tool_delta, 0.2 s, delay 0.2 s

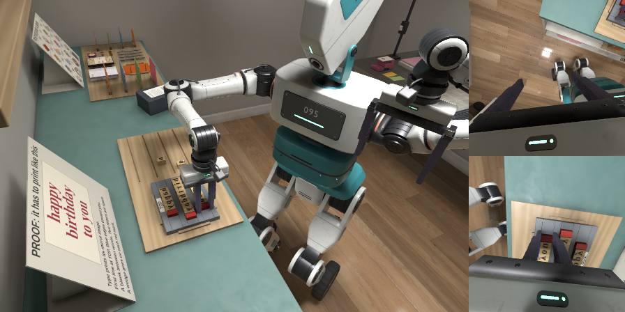R -58 736 653, 0 100 0, -92 0 -40, 29. L 368 444 539, 0 100 0, -77 0 64, 128. Base. Camera 779, 3 63 77, 100 -5 0

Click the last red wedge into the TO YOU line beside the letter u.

R499500505500500500472 L502500500500500500500 B500500500
